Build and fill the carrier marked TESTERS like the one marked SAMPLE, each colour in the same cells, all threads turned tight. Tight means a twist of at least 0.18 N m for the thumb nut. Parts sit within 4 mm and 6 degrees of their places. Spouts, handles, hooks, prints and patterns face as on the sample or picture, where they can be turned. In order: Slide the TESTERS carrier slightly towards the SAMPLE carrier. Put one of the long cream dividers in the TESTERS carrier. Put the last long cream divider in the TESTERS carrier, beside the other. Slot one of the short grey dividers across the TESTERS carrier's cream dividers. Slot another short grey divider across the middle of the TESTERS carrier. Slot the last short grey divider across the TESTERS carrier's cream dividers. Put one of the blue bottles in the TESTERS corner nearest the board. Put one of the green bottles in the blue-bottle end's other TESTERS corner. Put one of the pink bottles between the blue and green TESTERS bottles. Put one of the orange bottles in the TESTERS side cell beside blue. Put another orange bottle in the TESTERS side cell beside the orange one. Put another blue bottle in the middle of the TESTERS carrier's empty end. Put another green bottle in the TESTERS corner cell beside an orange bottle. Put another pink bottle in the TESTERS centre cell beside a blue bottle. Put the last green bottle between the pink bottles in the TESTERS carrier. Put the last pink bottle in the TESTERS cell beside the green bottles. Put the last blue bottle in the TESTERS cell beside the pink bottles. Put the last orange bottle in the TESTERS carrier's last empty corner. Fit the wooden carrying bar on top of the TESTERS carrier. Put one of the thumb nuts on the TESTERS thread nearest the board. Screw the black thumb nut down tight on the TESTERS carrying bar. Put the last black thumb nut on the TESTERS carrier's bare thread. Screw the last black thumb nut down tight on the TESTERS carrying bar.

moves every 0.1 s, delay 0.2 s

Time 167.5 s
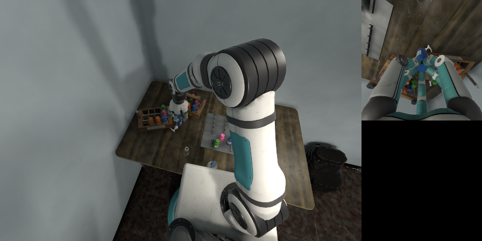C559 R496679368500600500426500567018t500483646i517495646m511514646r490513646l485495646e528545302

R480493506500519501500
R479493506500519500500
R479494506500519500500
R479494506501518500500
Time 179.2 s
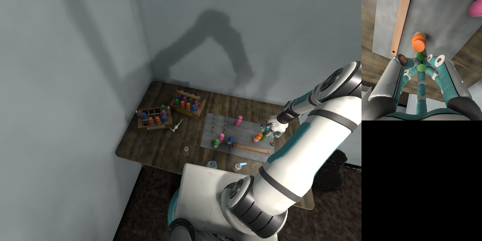C559 R635703352500600500567500574018t500482646i517495646m509514646r490513646l484494646e595558304

R495449500500498501500r510487491
R485448501500494500500
R474453502500489500500
R465465503500484500500
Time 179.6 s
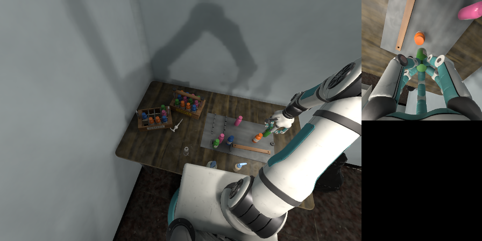C559 R635688352500600500566500575018t500482646i517495646m509514646r490513646l484494646e590550299

R461476504500482500500
R460485504499481500500
R460490504499480501500
R460494504500480501500
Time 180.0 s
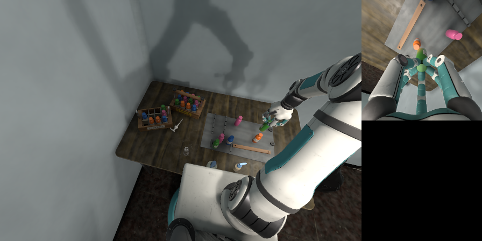C559 R619671354501600501546499589018t500482646i517495646m509514646r490513646l484495646e576539291

R460496504500481501500i484504490m491485490l517507489
R460498504500481500500
R461499504500480500500
R461500503500480501500
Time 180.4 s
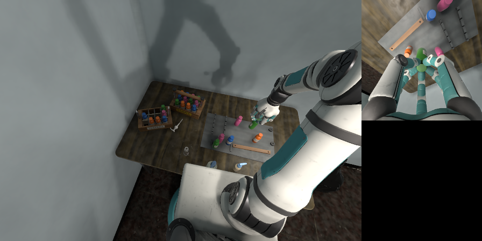C559 R602669357500600500518500598018t500482646i517494646m510514646r490513646l484495646e568536290

R460500504500481501500
R460500504501481501500
R460499504501480500500
R461500503500480500500
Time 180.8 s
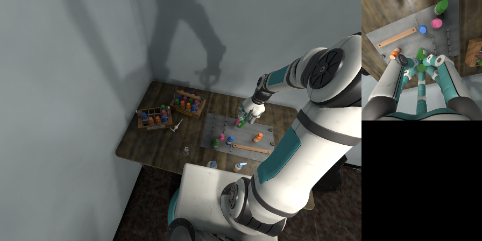C559 R585669359500600500489500599018t500482646i517494646m510514646r490513646l484495646e562535289

R461500504500481501500
R461500504500481501500
R461499503500481501500
R460499503500480501500
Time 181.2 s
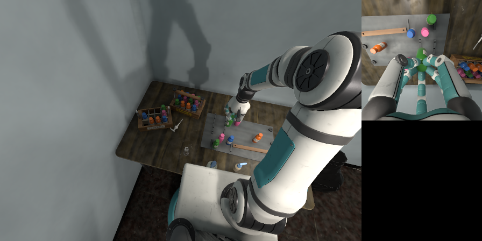C559 R568670361500600500461500592018t500482646i517494646m510514646r490513646l484495646e556535290

R461500504500480500500
R461500504500481500500
R461500504500481501500
R461499503500481501500l517505490
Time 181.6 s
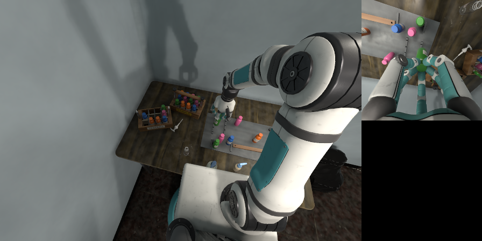C559 R550670363501600500436501577018t500482646i517494646m510514646r490513646l484495646e550535291

R461499503501481501500
R461499504501480501500
R461500504500480501500
R461500503500481500500
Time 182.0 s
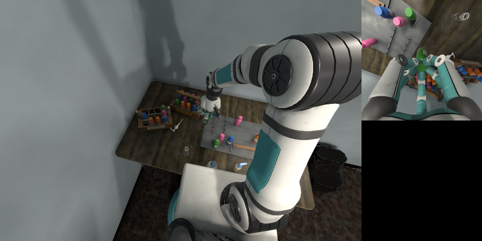C559 R533670365500600500417500555018t500482646i517494646m510514646r490513646l484495646e544536293

R461500504500481500500
R461500503500480501500
R461499503500480501500
R461499504500481501500
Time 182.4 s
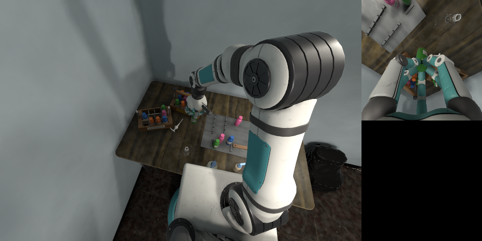C559 R516671367501600500404501529018t500482646i517494646m510514646r490513646l484495646e538539296

R461499504500481500500
R461500504500481500500
R461499504501481501500
R461500503501481501500
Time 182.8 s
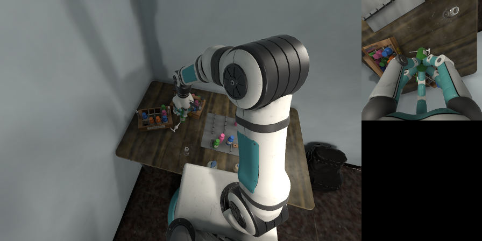C559 R501671369501600500400501503018t500482646i517494646m510514646r490513646l484495646e532541298

R461499503500480501500
R461499504500480500500
R461500504500481500500
R461500503500481501500
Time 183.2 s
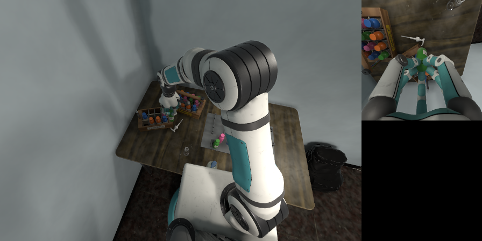C559 R482671371500600500404500471018t500482646i517494646m510514646r490513646l484495646e522547301

R461499504500481501500
R459499504500480501500r510488492
R456500504501481501500
R453501504501484500500
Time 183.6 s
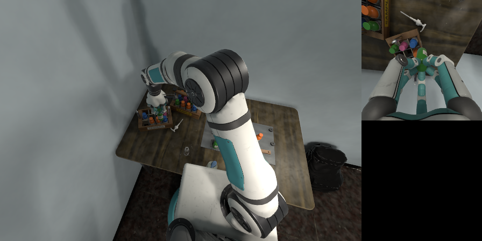C559 R467671373500600500415500448018t500482646i517494646m510514646r490513646l484495646e516552304

R453503504500487500500
R463511503500492501500
R477516502500496501500
R491511501
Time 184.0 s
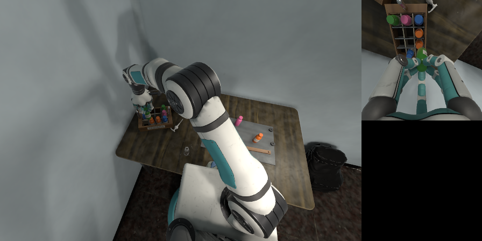C559 R445673376501600500431500428018t500482646i517494646m510514646r491513646l484495646e504565307

R498503499
hold
hold
hold
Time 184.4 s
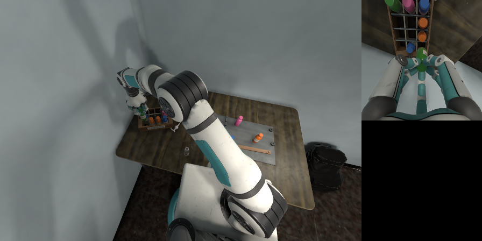C559 R441678376500600500433500426018t500482646i517494646m510514646r491513646l484495646e502568308

hold
R502498499
hold
R502498499
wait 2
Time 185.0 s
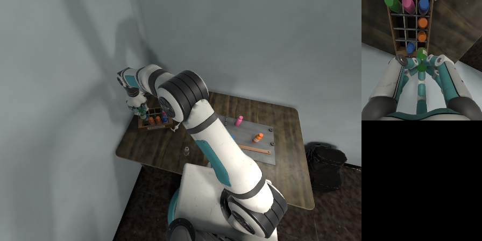C559 R441677376500600500433500426018t500482646i517494646m510514646r491513646l484495646e502568308

R501510499
R500523500
R500534500
R500538499
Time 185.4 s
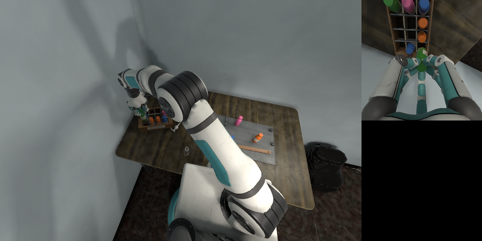C559 R441681376500600500433500426018t500482646i517494646m510514646r491513646l484495646e502569309

R501538498
R501533499
R501525499
R501517499
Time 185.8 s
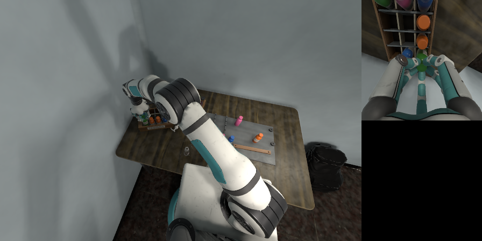C559 R441699376500600499433500426018t500482646i517494646m510514646r491513646l484495646e498579313

R501508499
R501501499501500500500
hold
hold
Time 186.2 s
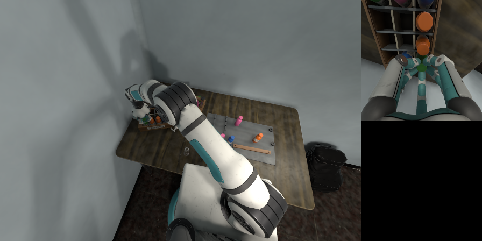C559 R441704376500600500432500426018t500482646i517494646m510514646r491513646l484495646e497582314

R501499499t500509495i487503493m493488492r507491493l513504492
Rt500503499i496501498m498496498r502497498l505502498
Rt500499500i501500500m500501500r500501500l499500500
hold
Rt500499500m500501500r500501500
Ri500500499r499500500l499500500
Rt500498500i502499500m501501500r499502500l498499500
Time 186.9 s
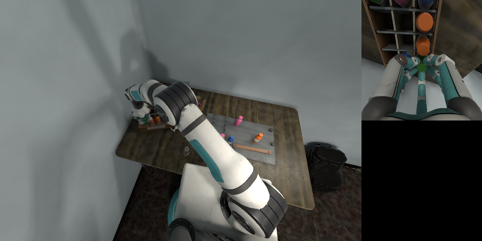C559 R441704377500600500433500426023t500480646i519494646m511516647r489515646l482494647e497582314

Rt500497499m502501499r499502499
Ri502499500r499501500
Rt500499500i501500500m502502500r498502500l498499500
R501497499
R501486499
R504473499l499500500
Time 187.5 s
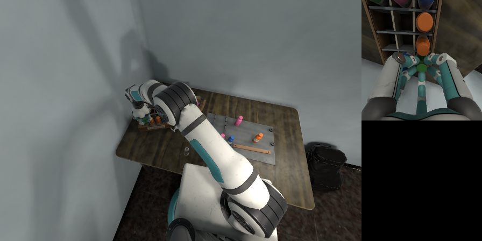C559 R441703376500600500433500426028t500478646i521493646m513517646r488517646l480493647e497582314

R517467499
R533469499500501500500
R545479500500503500500
R551491501500503500500
